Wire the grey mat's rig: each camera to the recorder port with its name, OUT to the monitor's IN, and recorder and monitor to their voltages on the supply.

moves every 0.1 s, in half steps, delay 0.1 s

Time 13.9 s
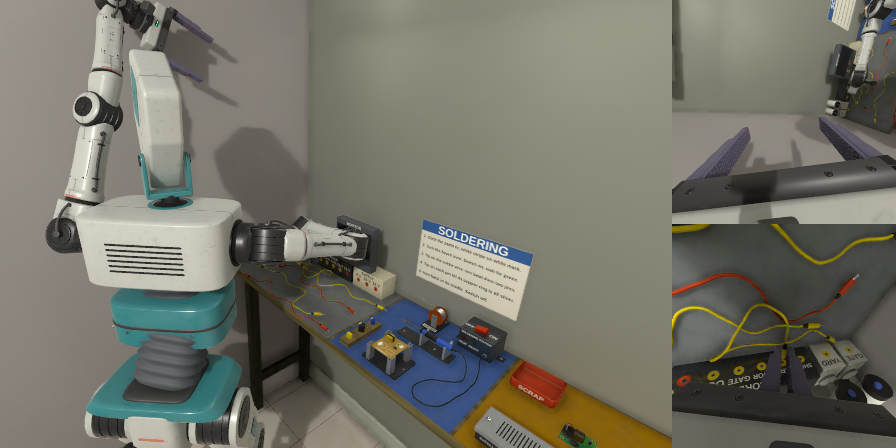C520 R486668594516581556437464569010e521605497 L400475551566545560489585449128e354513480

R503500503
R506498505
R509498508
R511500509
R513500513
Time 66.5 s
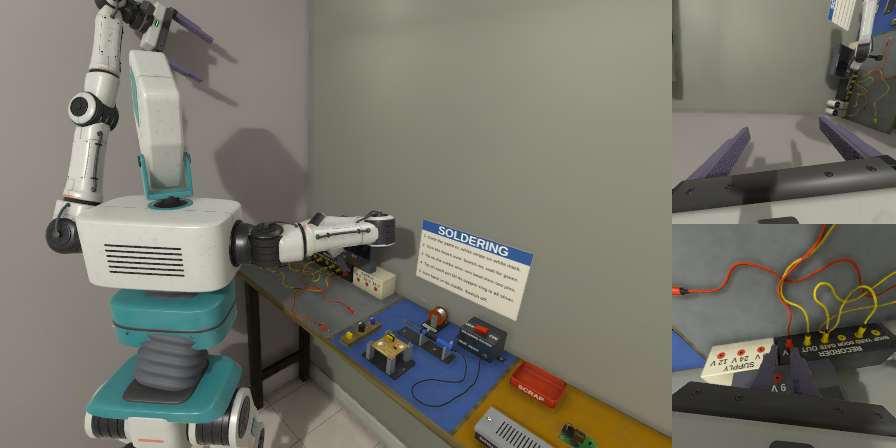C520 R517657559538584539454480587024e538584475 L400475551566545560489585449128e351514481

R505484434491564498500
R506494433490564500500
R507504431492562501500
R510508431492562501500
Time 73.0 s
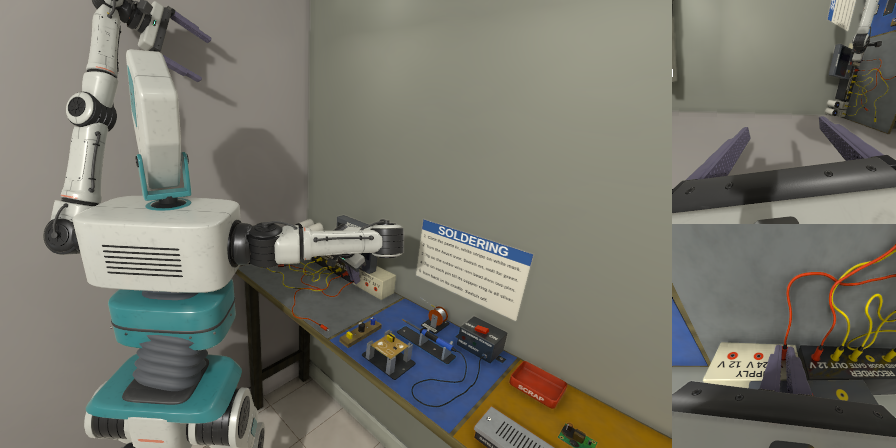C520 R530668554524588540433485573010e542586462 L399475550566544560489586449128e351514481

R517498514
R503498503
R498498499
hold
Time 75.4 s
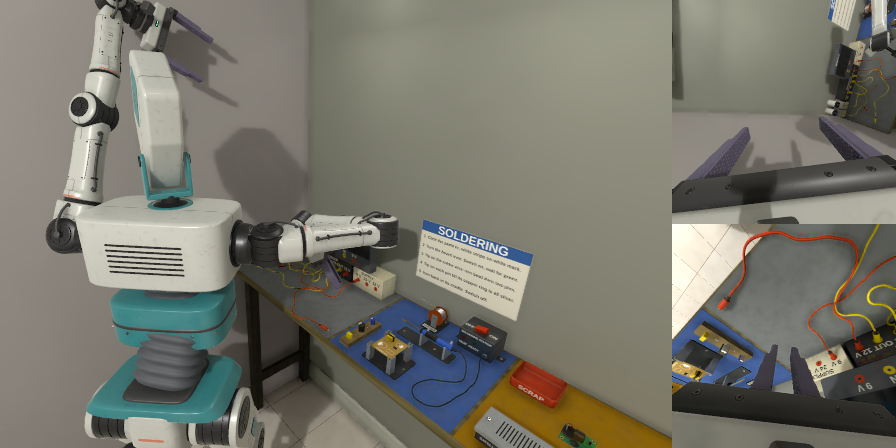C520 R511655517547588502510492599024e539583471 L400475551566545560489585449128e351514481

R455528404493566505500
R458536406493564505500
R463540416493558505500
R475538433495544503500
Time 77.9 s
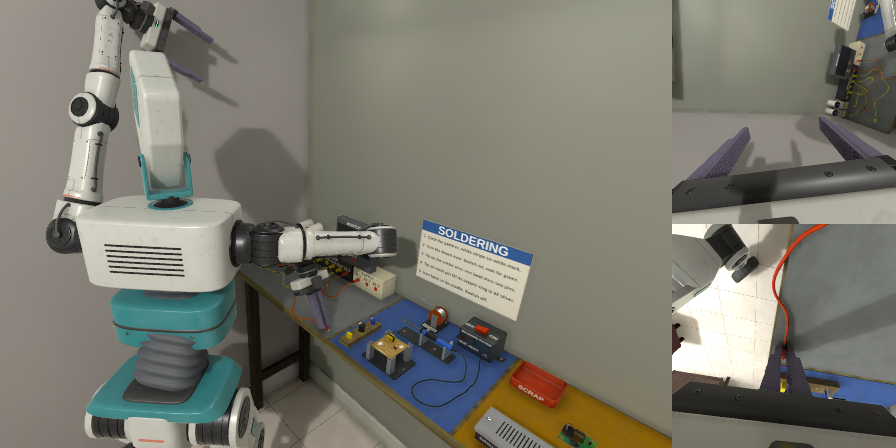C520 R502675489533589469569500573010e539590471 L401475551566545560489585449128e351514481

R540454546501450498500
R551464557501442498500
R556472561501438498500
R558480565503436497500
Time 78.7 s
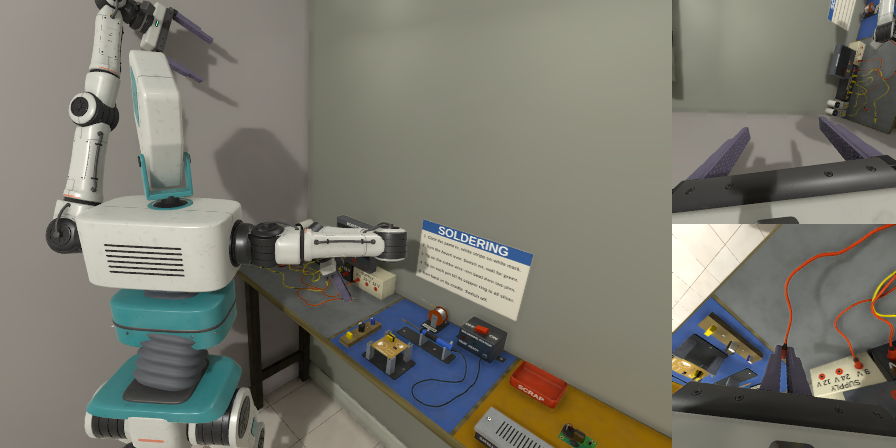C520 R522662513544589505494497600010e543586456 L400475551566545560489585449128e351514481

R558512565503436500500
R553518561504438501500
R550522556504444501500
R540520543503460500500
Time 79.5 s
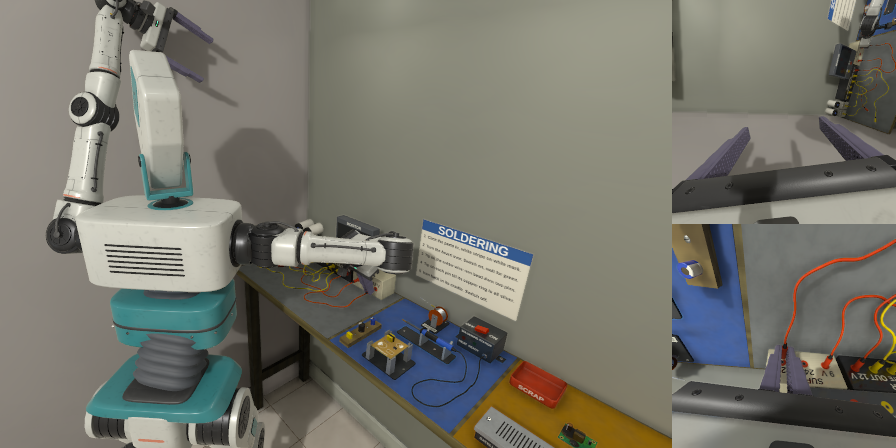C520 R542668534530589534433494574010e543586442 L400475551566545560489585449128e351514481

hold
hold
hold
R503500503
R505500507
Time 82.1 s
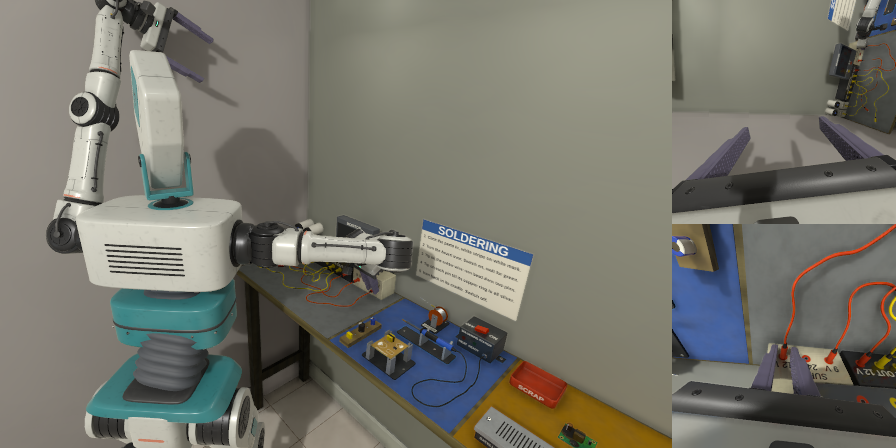C520 R545668537530589534432494574024e543586445 L400475551566545560489585449128e351514481

R491482498
R480462496503502503500
R452448505511512512500
R424446521518520522500
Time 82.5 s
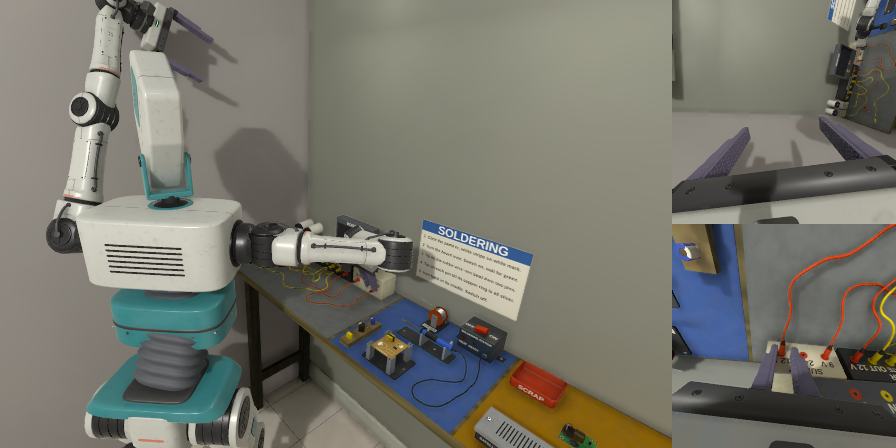C520 R544665537530589535433494574024e543586443 L401475551566545560489585449128e351514481

R403458537520524529500
R390474547519526534500
R386486552517528537500
R386492554514528540500e497492564
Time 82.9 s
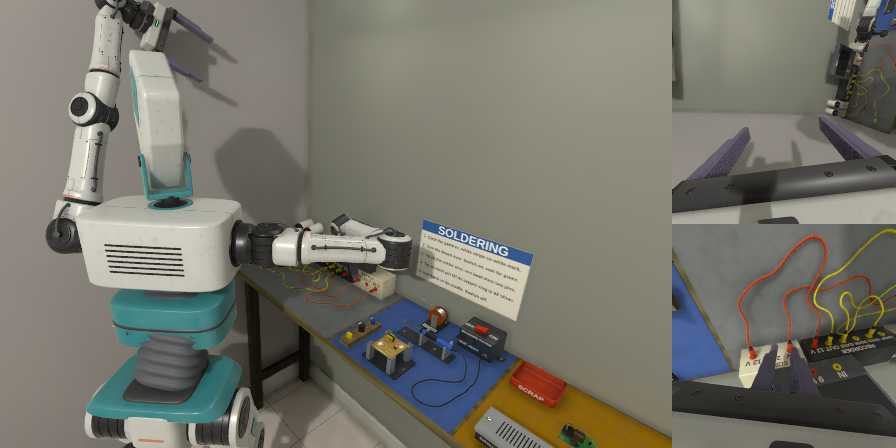C520 R523654544518588544451470582024e543586447 L400475551566545560489585449128e351514481

R386498554510526542500e492488571
R388500556509526543500
R388506556503526544500
R388506556500526544500
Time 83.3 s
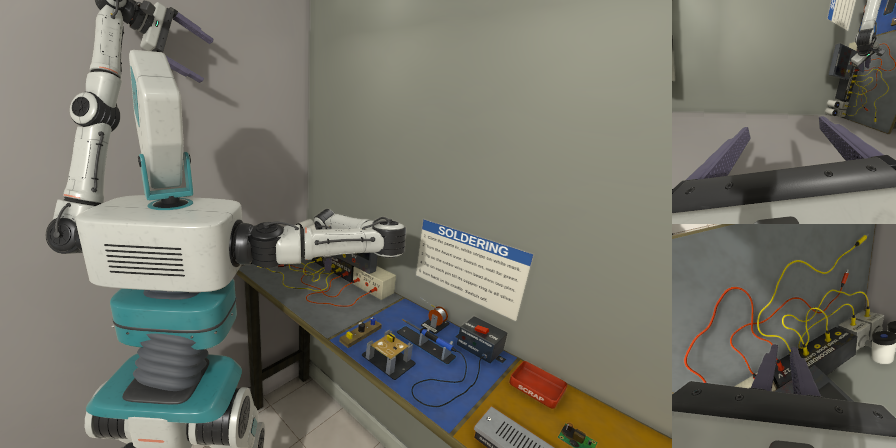C520 R498654556501587549481452586024e542584463 L401475551566545560489585449128e352514481

R388510556496526543500
R388512556492526542500e463502583
R389514557486526543500e457504584
R392516557484524541500e451512579
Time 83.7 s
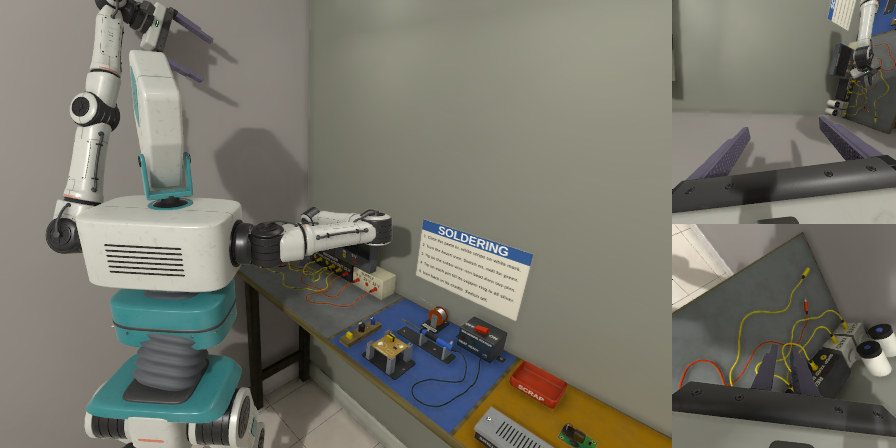C520 R473656568482587547514455588024e535584482 L401475551566545560489585449128e352514480

R392522554481524539500
R395524553477524538500
R399528552474524535500
R410530548474522528500
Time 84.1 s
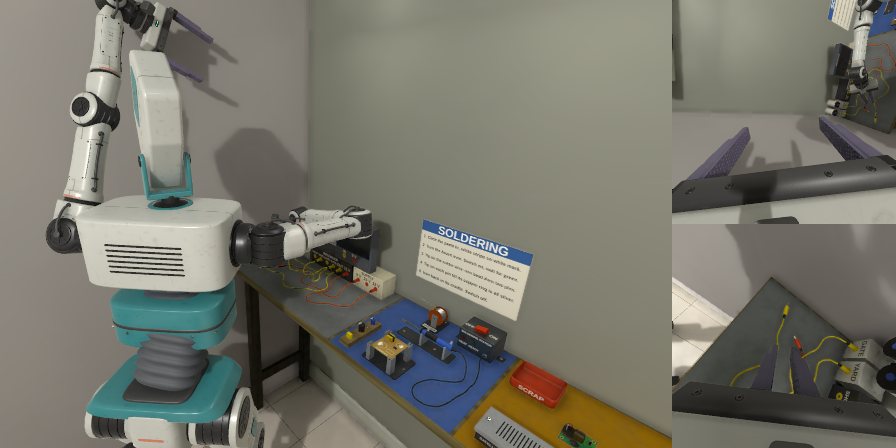C520 R449660580464585538541478588024e522588499 L400475551566545560489585449128e352514480

R431528537481514520500
R455524523488508511500
R480518512495504503500
R492510506499502502500
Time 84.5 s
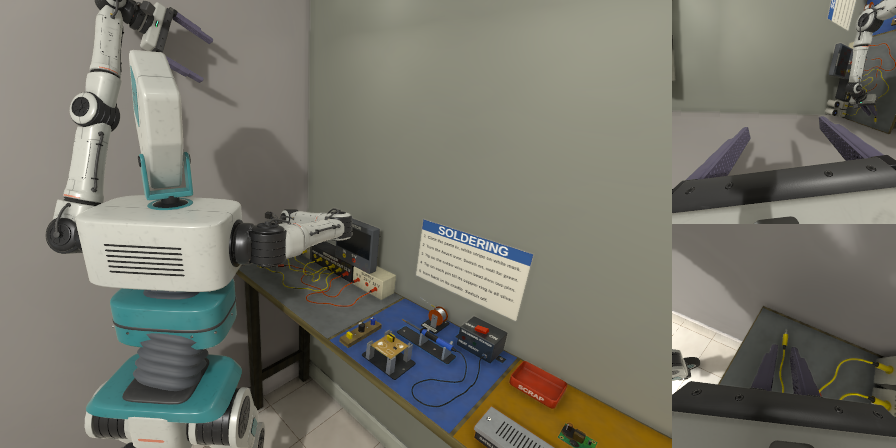C520 R434666587455584530553498585024e509595510 L400475551566545560489585449128e352514481

R497506503
hold
hold
hold
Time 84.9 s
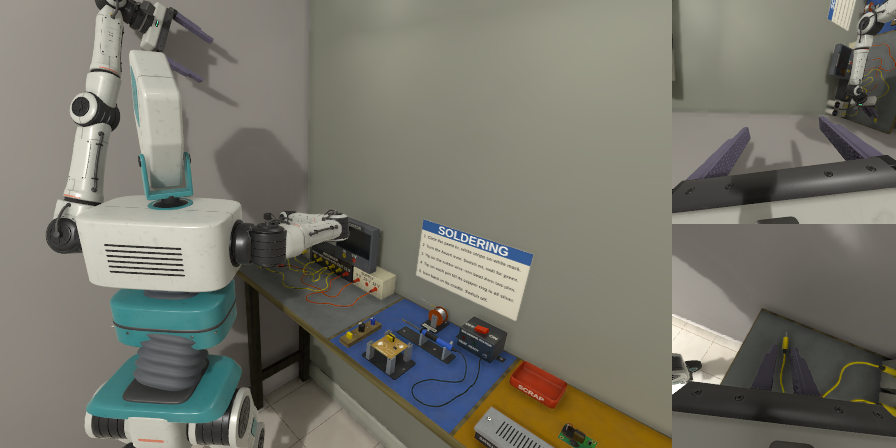C520 R431668589455584529554500584024e507596511 L400475551566545560489585449128e352514481

hold
R490510510500498500500
R478520518
R478530518500498500500
R483532515503498500500
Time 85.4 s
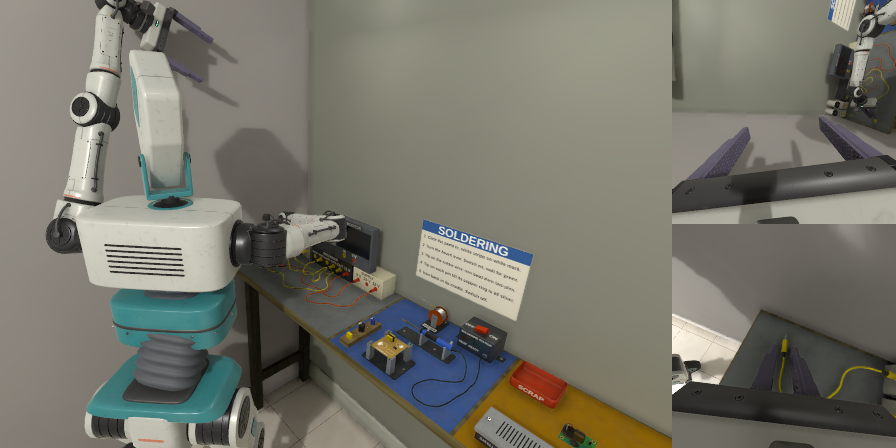C520 R430669590454584528553500585024e504597513 L401475551566545560489585449128e352514481

R491528508
R497518503500500500476
R500510500
hold
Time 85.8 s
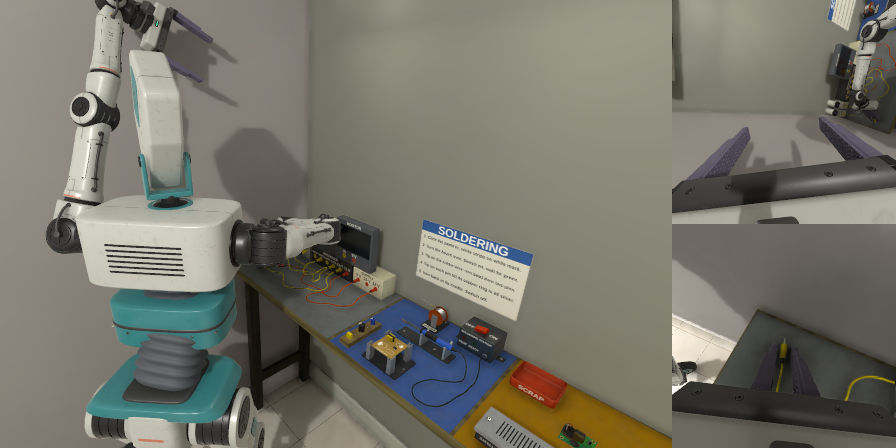C520 R427676593454584529553500585024e500601514 L400475551566545560489585449128e352514481

hold
hold
hold
R504500501
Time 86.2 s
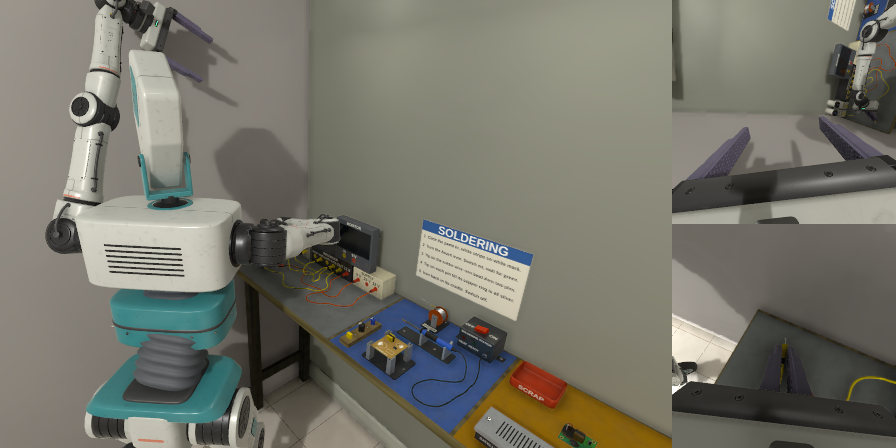C520 R426676592454584528553500585010e500601514 L400475551566545560489585449128e352514481

R513484497500504500500
R523466493500510500500
R543454486497528503500
R563452476495546503500e563450466
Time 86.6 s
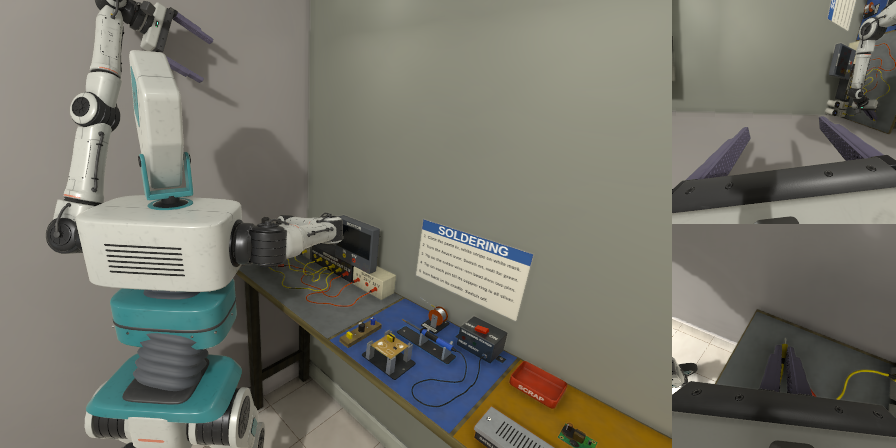C520 R429672592455584530556500583010e504598513 L400475551566545560489585449128e352514481

R578458471493554505500e567452456
R585464469494558508500e563464451 Le492500501
R589470470494560508500
R589474470497560507500
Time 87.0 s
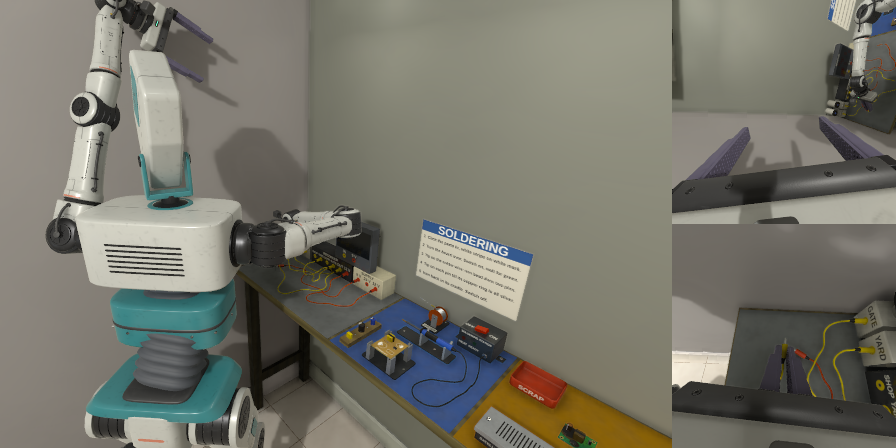C520 R445663586466584543583505556010e518589503 L401475551566545560489585449128e351514481

R589476470497560507500
R592478469497562507500
R592480469498562509500
R591482471501560508500e531492453 L500500500
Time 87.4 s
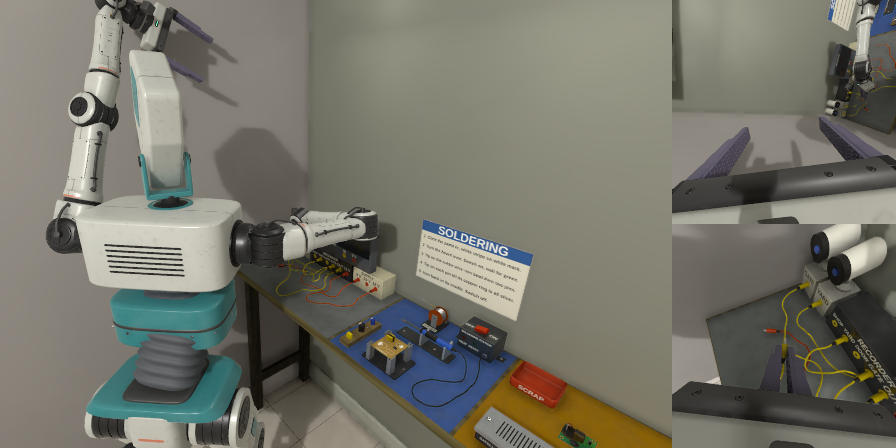C520 R466657579483583553599511513010e529587491 L400475551566545560489585449128e351514481

R592484469499560507500
R594482470499560507500
R594484470502560507500
R592486472504560508500
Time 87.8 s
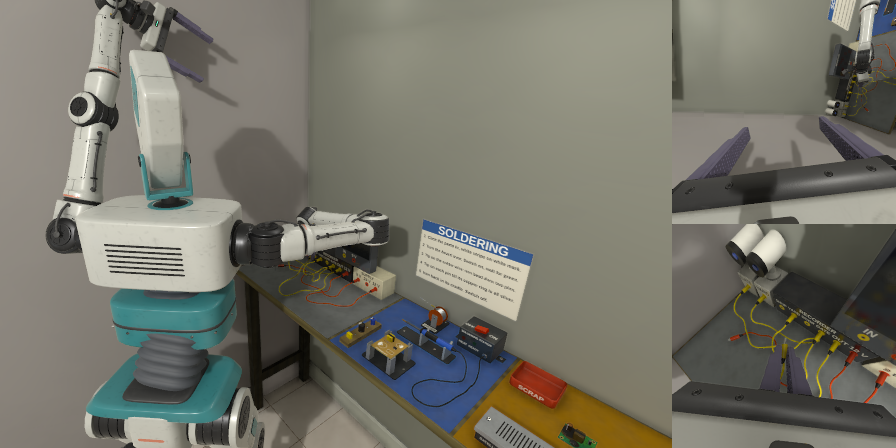C520 R486653573503583556593518468010e535586481 L400475551566545560489585449128e351514481

R586488477503556505500
R575490481502548504500
R559492488503534503500
R539496496502518501500
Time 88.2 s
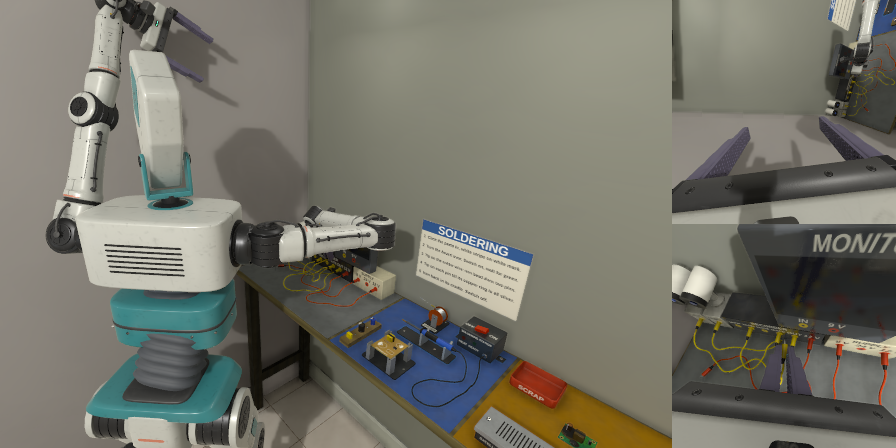C520 R505650567522582553572523434010e538586475 L400475551566545560489585449128e351514481

R524500502e502492494
R513500503500502500500
R506498502
hold
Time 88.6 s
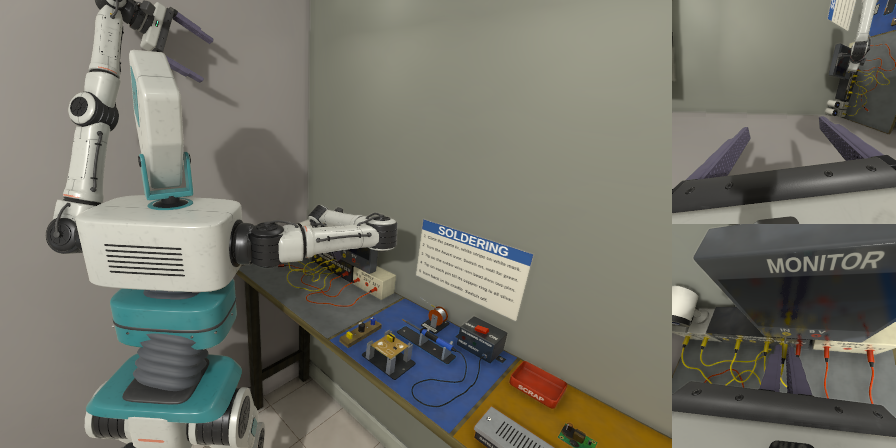C520 R511650567526582551566524428010e539585473 L401475551566545560489585449128e351514481

hold
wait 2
R503500503
R506500505
R506500508
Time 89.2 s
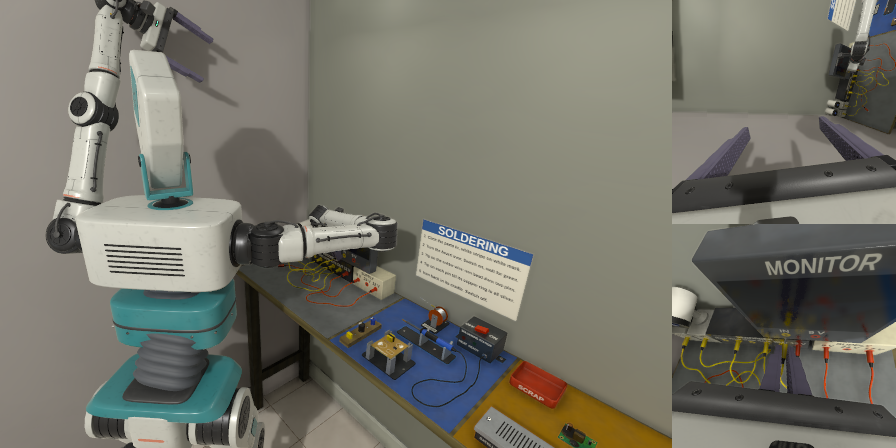C520 R512650567526582552565524428010e539585473 L400475551566545560489585449128e351514481

R508500509
R511500512
R517500514
R522498518
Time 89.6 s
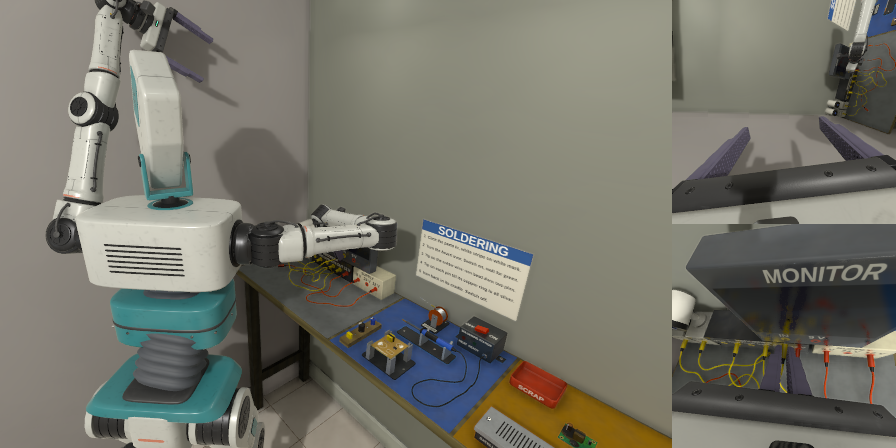C520 R513650569526582551565524428010e539585474 L400475551566545560489585449128e351514481

R525498523
R531498528
R533498529
R534498531
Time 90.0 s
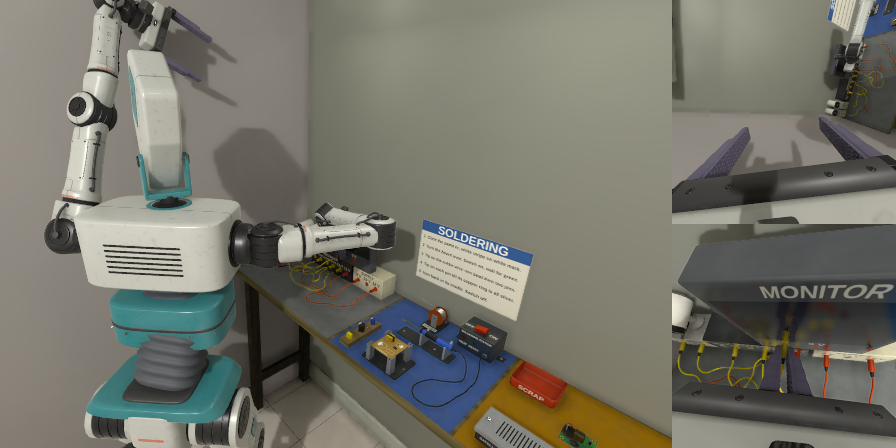C520 R515650571524583550566523428010e538585474 L400475550566544560489586449128e351514481

R534498528
R517498514 L510504510
R503498500
R498498496
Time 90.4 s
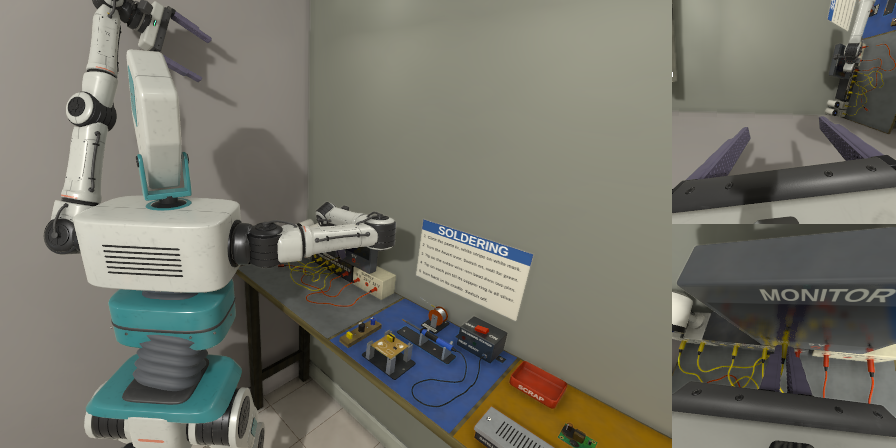C520 R515650571524584549566523428010e538585474 L400475550566544560489585449128e351514481

R497498497 L498498499
L495498496
hold
R500500500
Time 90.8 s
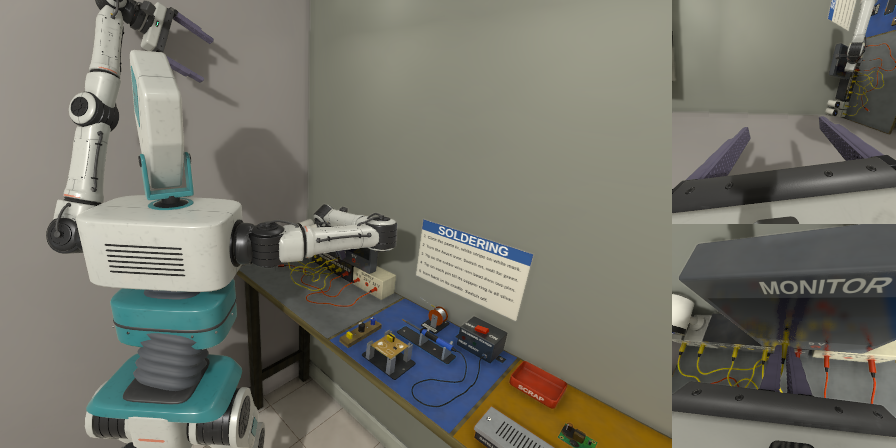C520 R515650571526582551565524428010e539586474 L401475551566545560489585449128e351514481

hold
hold
hold
R498500499500500500514
hold
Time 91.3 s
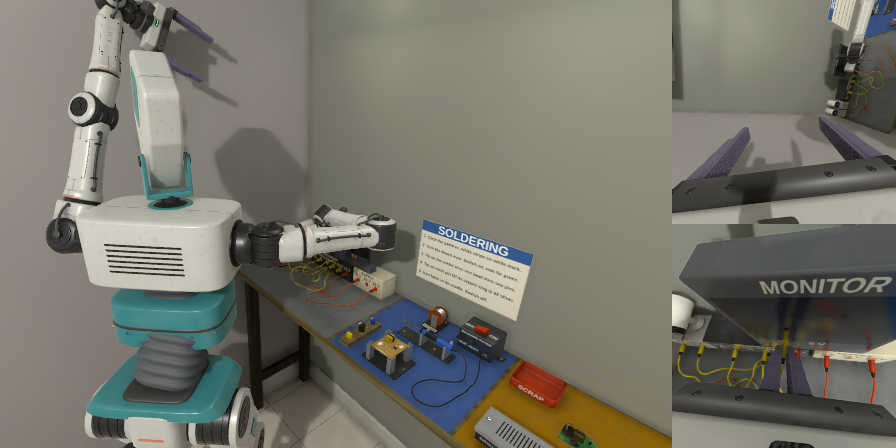C520 R515650571526582552565524428010e538586474 L400475551566545560489585449128e351514481

hold
hold
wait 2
R500498500
R495482493500498500500
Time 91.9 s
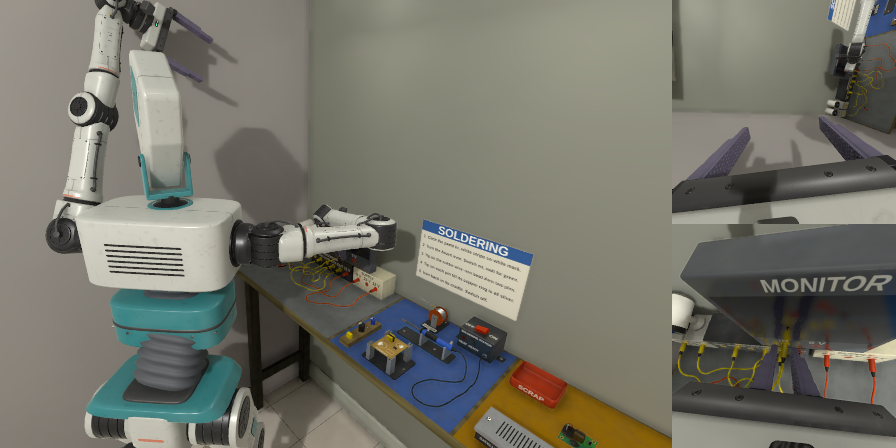C520 R515650571526582552566524428024e538586474 L400475551566545560489585449128e351514481

R487462487500496500500
R478452490498480499500
R466456498495458496500
R455472507495444496500
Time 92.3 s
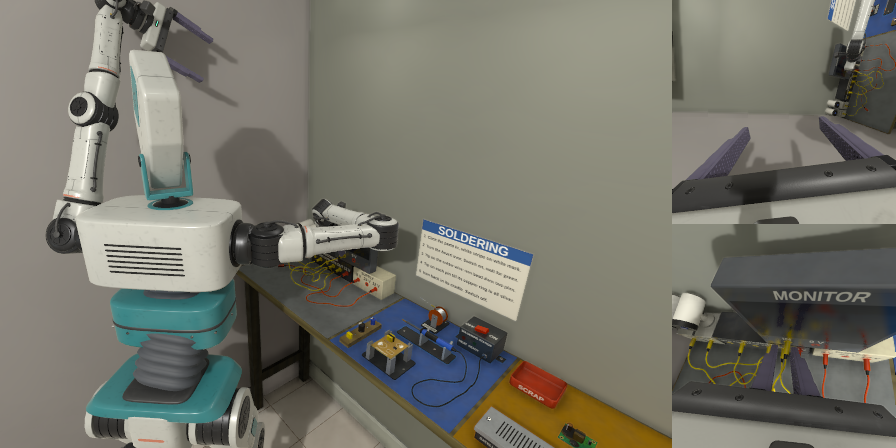C520 R512643569523582553571524433024e539584471 L400475551566545560489585449128e351514481

R445486517495440496500
R441498522495440496500
R441508524495438496500
R444516527497438495500
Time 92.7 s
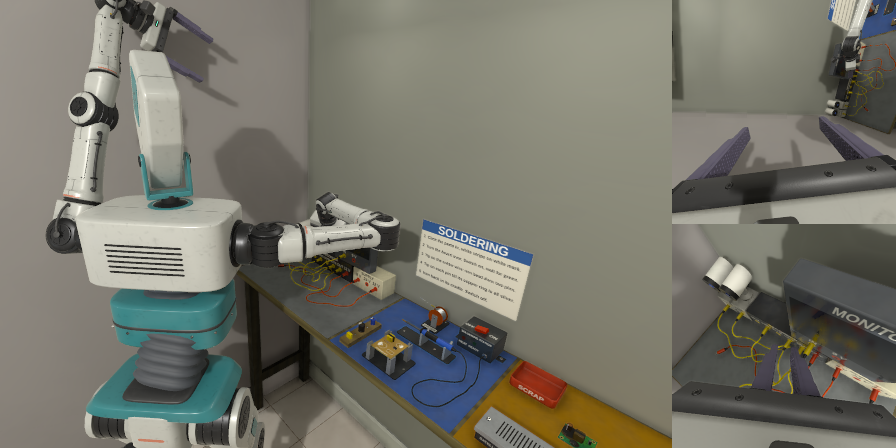C520 R501639572502583555593519469024e539584471 L400475551566545560489585449128e351514481

R447518527498440493500e488496534
R447522527498440493500
R447522527499438494500 L500500500
R449526525499438494500
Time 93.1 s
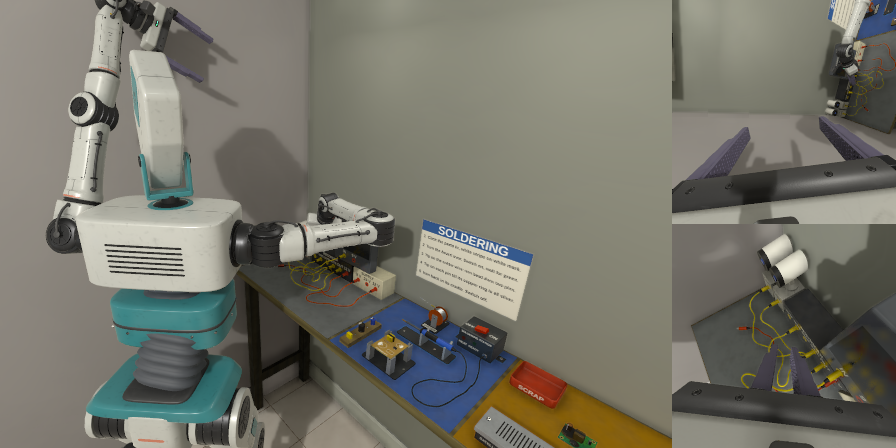C520 R489643577481585549598514513024e537583478 L400475551566545560489585449128e351514481

R450526526501438493500
R450528526502438491500
R451530525503440493500
R451532525505440494500
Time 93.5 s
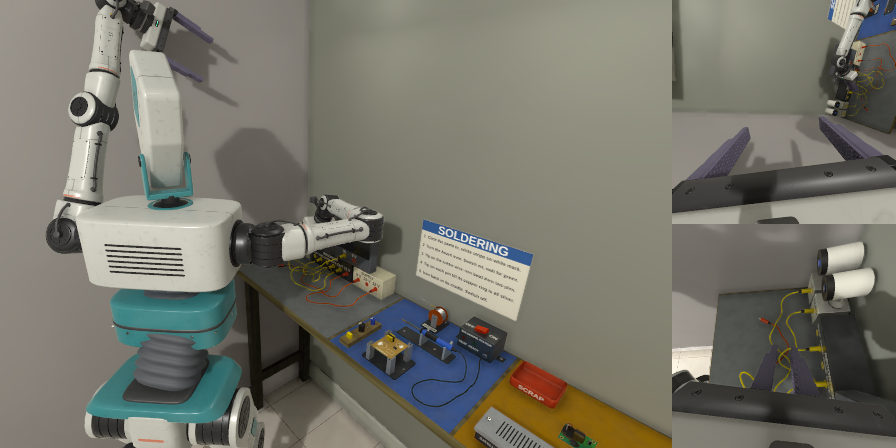C520 R479648582467586537585511552024e530586490 L401475551566545560489585449128e351514481

R453534526505438494500
R453536526503438493500
R454536525505440494500
R457536524507442495500
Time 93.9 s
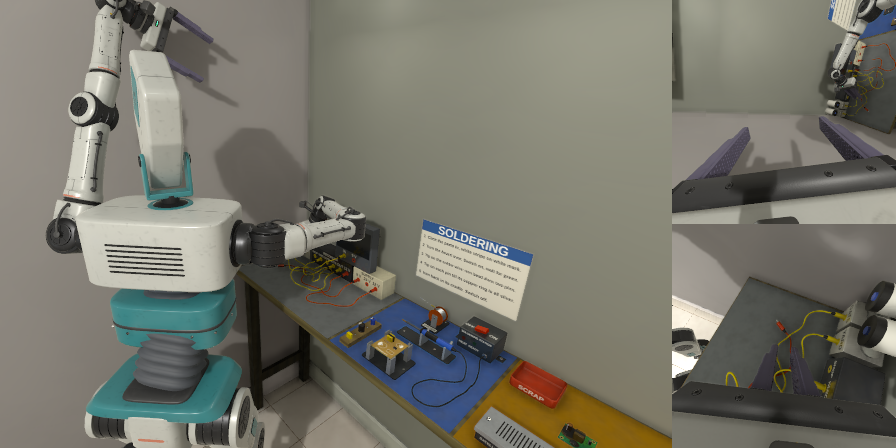C520 R467657589456588519548505588024e517592504 L401475551566545560489585449128e351514481

R461538522507444495500
R469534519505456497500
R477530512504470498500
R488522508503484497500
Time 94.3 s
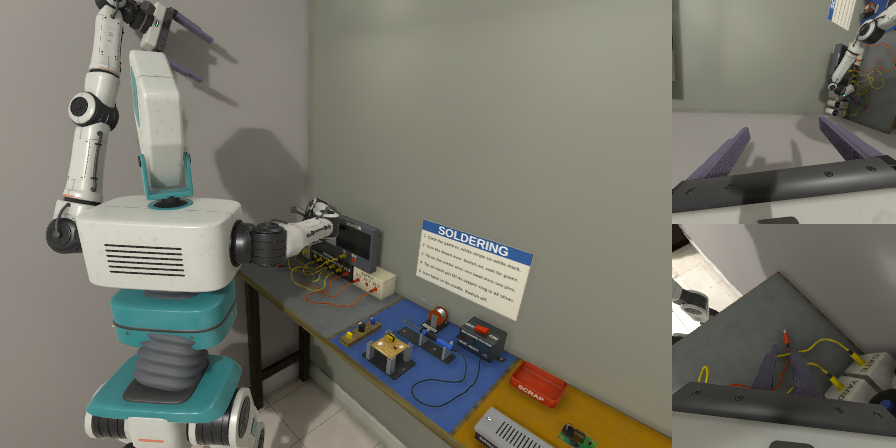C520 R458664593453588503510501600024e497596517 L400475551566545560489585449128e351514481

R493514505
R497508503
hold
hold
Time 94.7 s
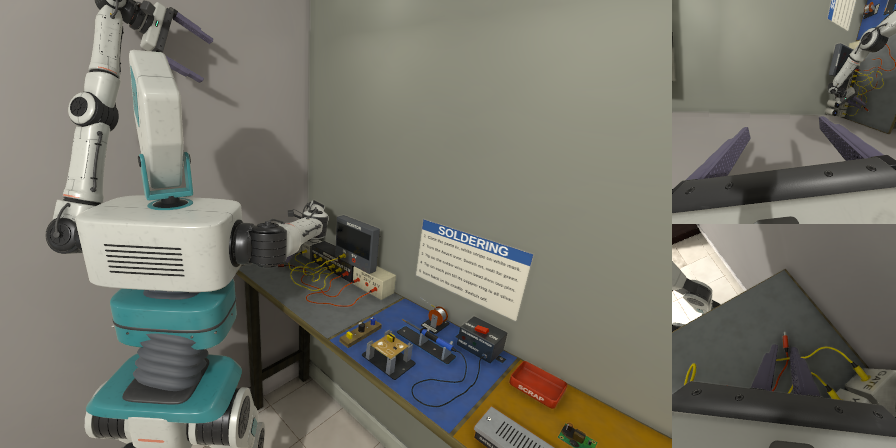C520 R455668594454589501502500600024e490597519 L401475551566545560489585449128e351514481

R502500501
hold
hold
R487506500
R473516501500502500500
